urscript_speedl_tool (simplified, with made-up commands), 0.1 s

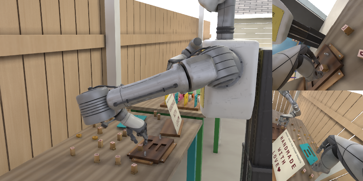R 226 250 1598, -20 98 -6, -94 -21 -27, 25, tips 14 22 134, 17 79 135, 7 47 80, -11 44 72. L 14 480 1119, 21 90 37, -91 4 40, 16, tips 15 -27 134, 16 -72 136, 7 -48 69, -11 -46 62. Base. Camera 543, 0 21 98, 100 1 0

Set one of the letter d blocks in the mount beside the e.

right: speedl(in_tool([0.000, 0.000, 0.000, 0.00, 0.00, 0.00]), a=5)
right: rq_move(195)
right: set_thumb([0.000, 0.000, 0.000])
right: set_index([0.000, 0.000, 0.000])
right: set_middle([0.000, 0.000, 0.000])
right: set_ring([0.000, 0.000, 0.000])
left: speedl(in_tool([0.042, 0.063, -0.100, -0.04, 0.20, -0.09]), a=5)
left: rq_move(193)
left: set_thumb([0.000, 0.000, 0.000])
left: set_index([0.000, 0.000, 0.000])
left: set_middle([0.000, 0.002, 0.024])
left: set_ring([0.000, 0.005, 0.016])
set_base([0.000, 0.000, 0.00])
